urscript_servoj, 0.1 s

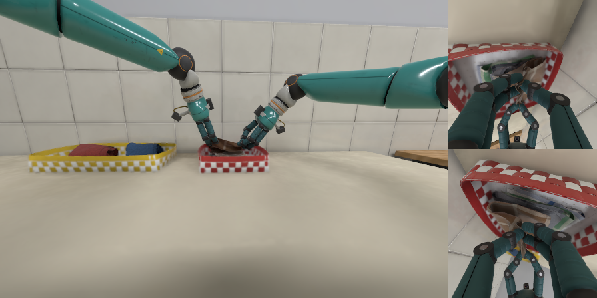R joints 93 49 -46 65 97 -66 -164, 700 -96 846, 24 62 -75, -93 -8 -36, 0, tips 0 -6 144, 12 7 146, -12 7 146. L joints 124 45 -93 75 -85 50 59, 690 9 860, 38 -31 -87, 92 7 38, 0, tips 0 4 144, 12 -7 146, -12 -8 146. Torso joints 360. Base. Head -3 12. Camera 185 -5 935, 98 -5 -21, -5 -100 0
servoj([1.6192, 0.8540, -0.7990, 1.1391, 1.6861, -1.1514, -2.8674]) # right
rq_move(255) # right
set_thumb([0.000, -0.006, 0.144]) # right
set_index([0.012, 0.007, 0.146]) # right
set_middle([-0.012, 0.007, 0.146]) # right
servoj([2.1597, 0.7850, -1.6279, 1.3028, -1.4886, 0.8759, 1.0288]) # left
rq_move(255) # left
set_thumb([0.000, 0.004, 0.144]) # left
set_index([0.012, -0.007, 0.146]) # left
set_middle([-0.012, -0.008, 0.146]) # left
set_torso([0.360])
set_base([0.000, 0.000, 0.0000])
set_head([-0.0505, 0.2103])

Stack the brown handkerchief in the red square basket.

servoj([1.6153, 0.8561, -0.7989, 1.1459, 1.6841, -1.1486, -2.8644]) # right
set_thumb([0.000, -0.005, 0.144]) # right
set_index([0.012, 0.006, 0.145]) # right
set_middle([-0.012, 0.006, 0.145]) # right
servoj([2.1585, 0.7895, -1.6297, 1.3129, -1.4930, 0.8737, 1.0350]) # left
set_thumb([0.000, -0.004, 0.139]) # left
set_index([0.012, 0.001, 0.143]) # left
set_middle([-0.012, 0.001, 0.143]) # left
